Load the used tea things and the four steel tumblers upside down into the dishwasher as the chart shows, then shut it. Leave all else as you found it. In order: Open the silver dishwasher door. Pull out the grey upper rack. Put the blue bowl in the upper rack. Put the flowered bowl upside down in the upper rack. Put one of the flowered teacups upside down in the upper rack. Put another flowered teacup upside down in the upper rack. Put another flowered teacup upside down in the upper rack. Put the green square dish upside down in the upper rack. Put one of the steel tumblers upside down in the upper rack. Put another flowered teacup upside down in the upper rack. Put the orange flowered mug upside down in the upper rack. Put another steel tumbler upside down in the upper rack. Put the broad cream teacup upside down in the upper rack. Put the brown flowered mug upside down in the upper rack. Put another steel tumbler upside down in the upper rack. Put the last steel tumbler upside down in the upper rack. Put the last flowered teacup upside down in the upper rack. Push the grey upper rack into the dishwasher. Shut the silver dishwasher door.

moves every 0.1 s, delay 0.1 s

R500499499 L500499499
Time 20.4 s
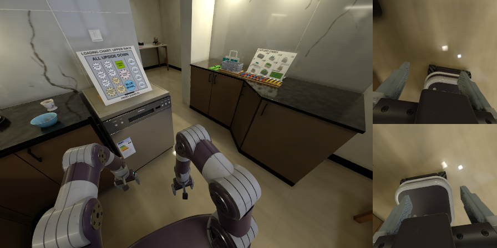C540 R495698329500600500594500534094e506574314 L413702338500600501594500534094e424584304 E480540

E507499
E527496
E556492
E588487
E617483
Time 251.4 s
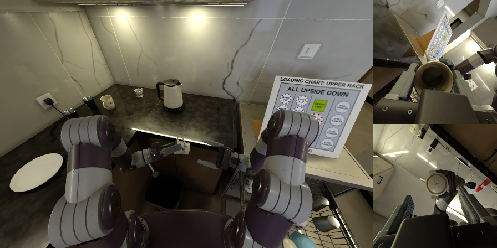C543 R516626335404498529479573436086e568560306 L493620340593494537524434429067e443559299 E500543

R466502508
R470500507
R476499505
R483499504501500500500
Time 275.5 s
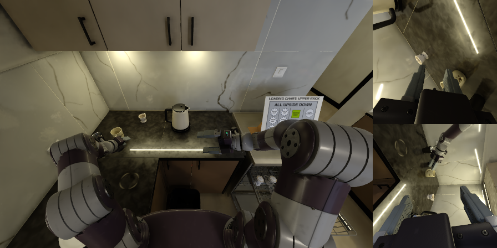C543 R516612336408533523468406507093e555544278 L398666384508562578430560460037e421578301 E500543

L459515508500504530500
L458514507499504530500
L458515507498504530500
L460516508497503528500
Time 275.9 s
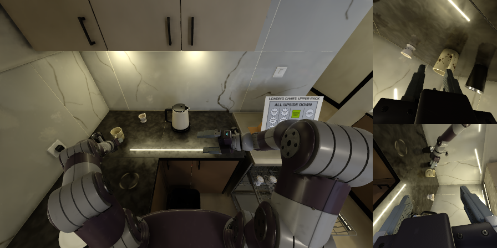C543 R516612336408533523468406507093e555544278 L380673388487562578409524466037e419589302 E500543

L469520517498502520500
L478523526499500511500
L489517520
hold
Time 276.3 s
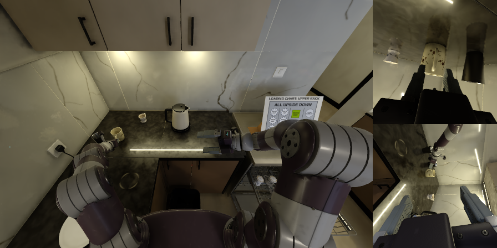C543 R517612336409533523468406507093e555544278 L368682396475560576405501468037e416604307 E500543

L501498499501500501500
hold
hold
hold
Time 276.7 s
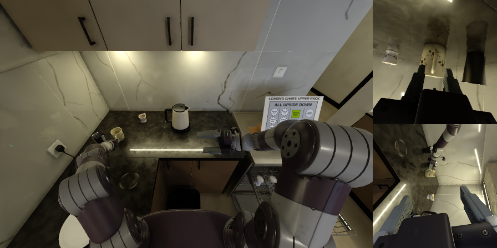C543 R516612336408533523468406507093e555544278 L368682397474559577405500468037e416607308 E500543

hold
L501498500
hold
hold
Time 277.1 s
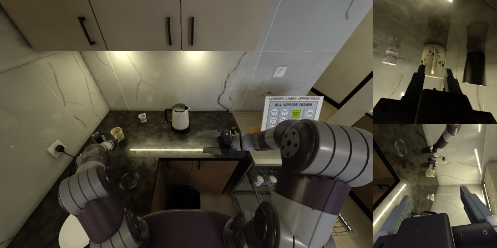C543 R517612336408533523468406507093e555544278 L368682397474559577405500468037e416607308 E500543

hold
hold
L499510507
L496520515500501500500
L494522519500502500500
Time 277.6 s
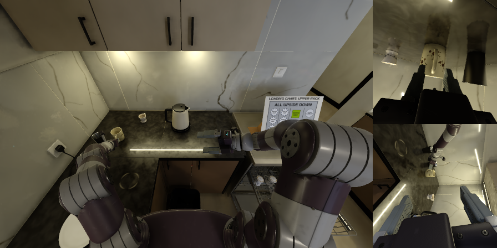C543 R516612336408533523468406507093e555544278 L367684398474559577405500468037e415608309 E500543

L494517520
L496513517501501500500
L497509512
L499503506
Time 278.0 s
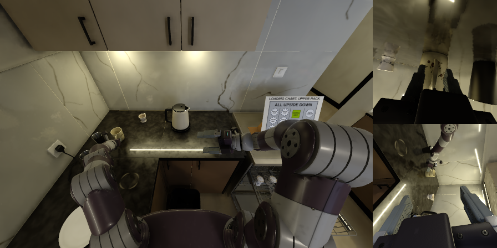C543 R517612336409533523467406507093e556544277 L365692406476559577405500470037e412618315 E500543

L500500501
hold
L501499499500500500463
hold
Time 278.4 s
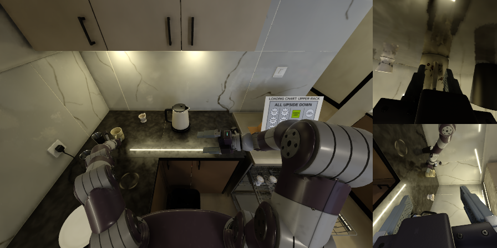C543 R517612336408533523468406507093e555544278 L364694408476559577404500470037e411620316 E500543

hold
hold
hold
hold
hold
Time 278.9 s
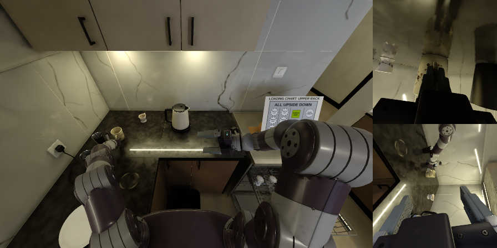C543 R516612336408533523468406507093e555544278 L364693408476559577404500470009e411620317 E500543

hold
hold
L501498498
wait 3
R501499498499501500500 L502480499
R501498499497502501500 L508462498500500498500
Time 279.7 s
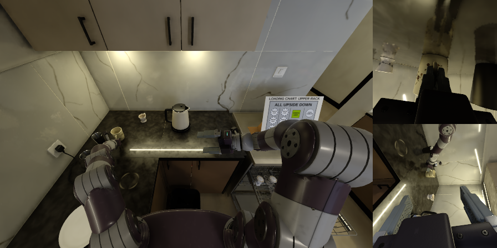C543 R517612336408533523468406507093e555544277 L365693408476559577404500471009e411620316 E500543

R502498498497502501500 L527454496498503491500
R503498498497502501500 L550461490496505483500
R502498499496503501500 L563466486494506479500
R502498499496503501500 L567470484493507477500
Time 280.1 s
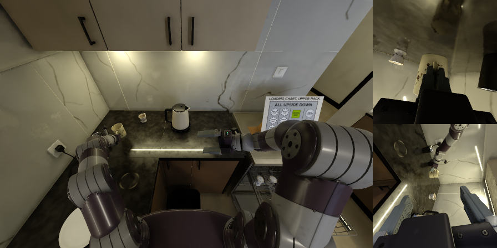C543 R517612336409533524469406512093e555544277 L375679406487564576404511473009e414599316 E500543

R501499499496502501500 L567472482493507477500
R501499499497502500500 L567472479493507477500
R501498499497503500500 L567472477492507477500
R502498498496503501500 L566471475492508477500
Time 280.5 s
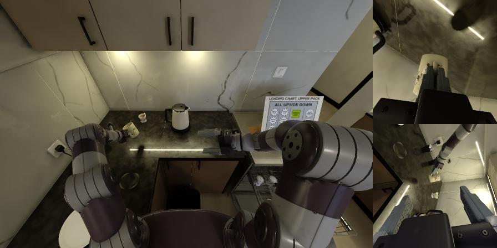C543 R517612336409534525470406518093e555543276 L403668398515572568410539479009e420580314 E500543

R502498498496502501500 L565471473492508477500
R502498499496502501500 L564471471492507477500
R501498499497503501500 L563469469491507476500
R501498499497503501500 L562468467490507476500
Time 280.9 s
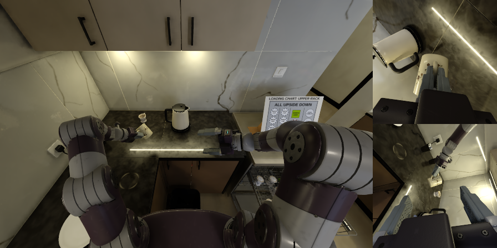C543 R517611336410534527472407525093e554543275 L429657387545570556425564481009e426569311 E500543

R501498498497502501500 L560468465490508476500
R501498498496502501500 L559467463489508476500
R501498499496503500500 L556465461488508475500
R501498499496503500500 L554463459488508475500
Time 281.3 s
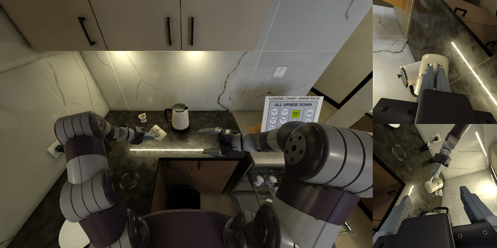C543 R517611336410534528474408530093e554542274 L454645373572557540448582476009e432562307 E500543

R501498498497502501500 L551462457487508474500
R501499498497502501500 L547461457486509473500
R501499499496503501500 L542461458486509473500
R501498499496503501500 L537461459485508474500
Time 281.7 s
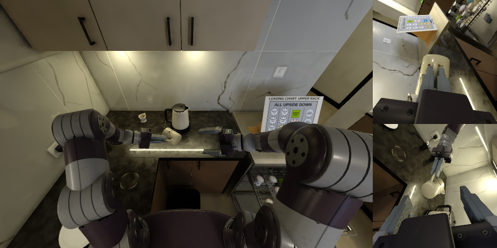C543 R517610336411535530476410536093e553542273 L476630356592533522476590463009e437557303 E500543

R501498499497502501500 L529462462486508476500
R500498498497502500500 L522466467487507478500
R500499498e500497500 L512479480492505486500
hold
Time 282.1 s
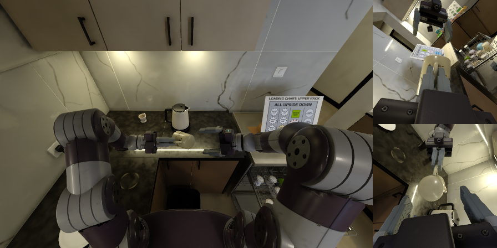C543 R517610336412536531479412542093e553542272 L488616341600504508501584446009e440556302 E500543

hold
L500499499
hold
hold
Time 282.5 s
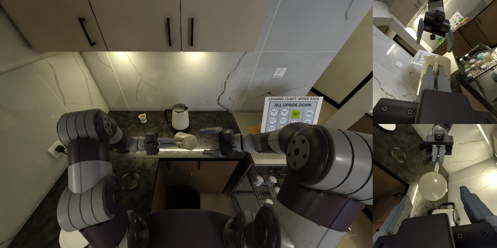C543 R517611336412536531479412543093e553542272 L489615339600499506504582443009e440556302 E500543

hold
R501499498 L501498497
hold
L500499498
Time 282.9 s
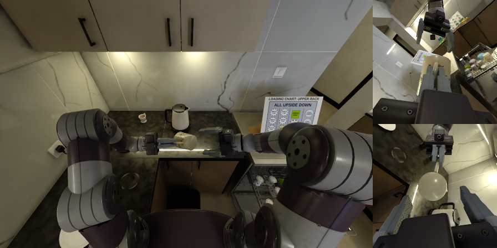C543 R518611336412536531479412542093e553542272 L490615339600499506504582444009e440556302 E500543

hold
hold
R487508503499498501500
R474516508498496501500
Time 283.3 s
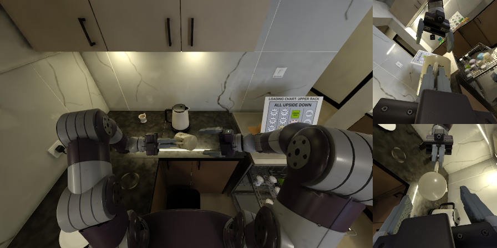C543 R517611336412536531479412542093e553542272 L489615339600499506504582444009e440556302 E500543

R468517510498496501500
R469514508498498501500
R474510506499499501500
R481507503 L500498498501500499500
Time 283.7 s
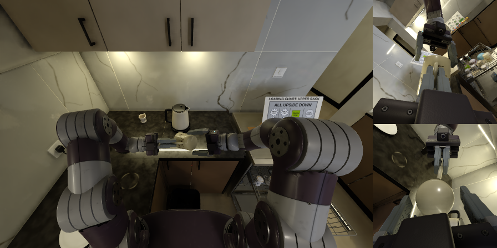C543 R506617340410536525478413544093e552544281 L490615339600499506504582443009e440556302 E500543

R490503501
R497500499
L501499499500500499500
R500500499500500500460
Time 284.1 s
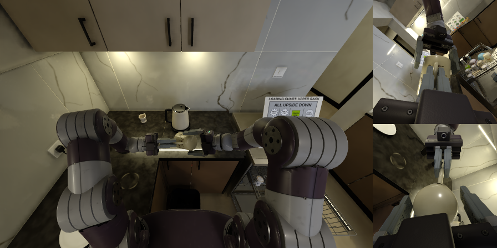C543 R500619341410536525478413544093e550546283 L490615339600499506504583444009e441556302 E500543

R500500499500500500460
R500499499500500500460
R500499499501500500490 L500498498
R500499499501500500490
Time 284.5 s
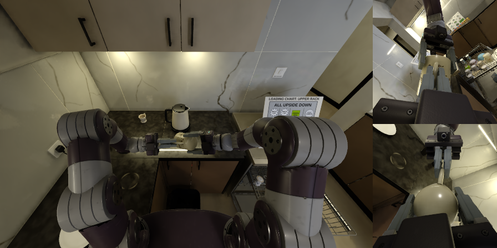C543 R500619341410536525478413544073e550546284 L490615339600499506504582444009e441556302 E500543

R501499499500500500490
hold
hold
hold
hold
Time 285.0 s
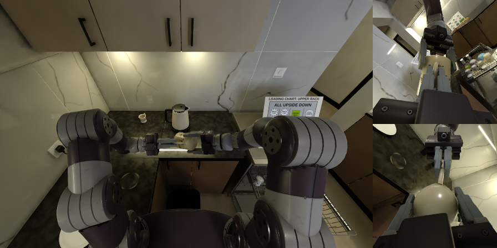C543 R500619341410535525478413544073e550546284 L490615339600499506505582444009e441556302 E500543

hold
B498497495
B492491482
R502499498 B485485469
B483482466
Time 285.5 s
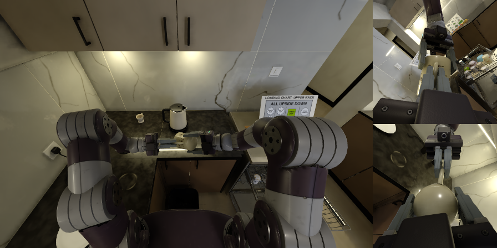C543 R501619341410536524477413544073e551546284 L490615338600498506505582443009e441556301 E500543

B488486475
B494493485
B495493480
B493488466
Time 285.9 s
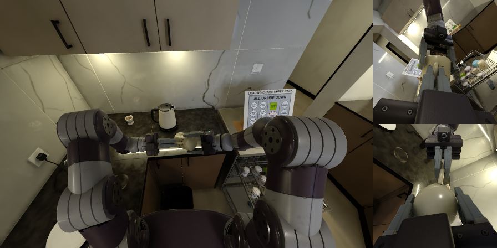C543 R500619342410535525478413543073e548546286 L489614339600499506504583444009e438556303 E500543

B490483453
B490482450
B491485460
B495491477
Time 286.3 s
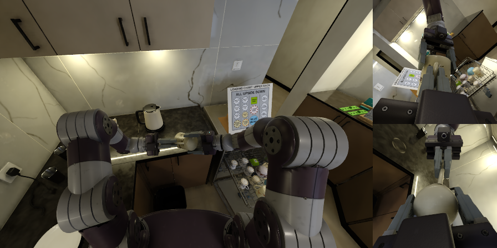C543 R500619341410535525478413544073e548546285 L490615338600499506504583444009e438556301 E500543

hold
hold
hold
hold
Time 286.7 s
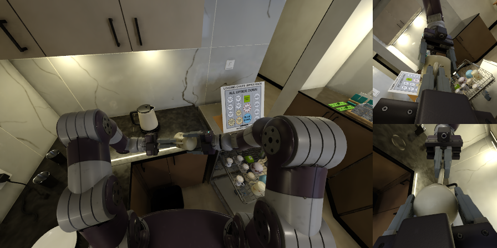C543 R500619342410536525478413544073e550546284 L489615339600499506505582444009e440556302 E500543

hold
hold
hold
hold
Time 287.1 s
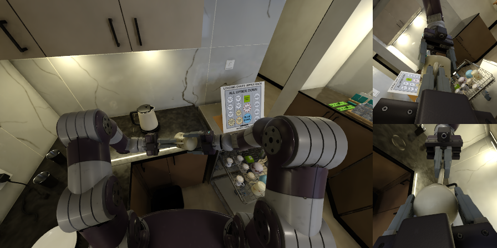C543 R500619341410535525478413544073e550546284 L490615339600499506504583444009e440556302 E500543

hold
hold
L501499498
R501503498e500504500 L501502498e500503500
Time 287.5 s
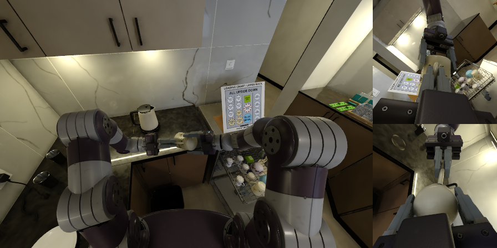C543 R500619341410535525478413544073e550546283 L490615339600499506505582444009e441556302 E500543

R500508499e500509500 L500508499e500509500
R500514499e500515500 L500513499e500515499
R500518499e500519500 L500518499e500519500
R500523499e500523502 L500523498e500522501
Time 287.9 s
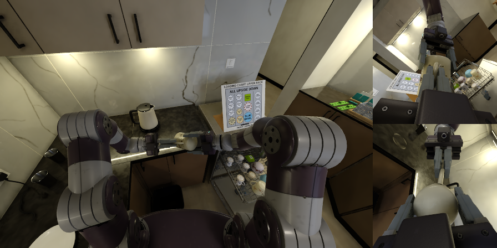C543 R500619341410535525478413544073e550545284 L490615339600499506504582444009e441556302 E500543

R500527499e500525505 L500527498e499526504
R500525499e500524503 L500525499e499524502
R501521499e500522500 L501520499e500521500
R501520498e500522499 L501519498e500521499
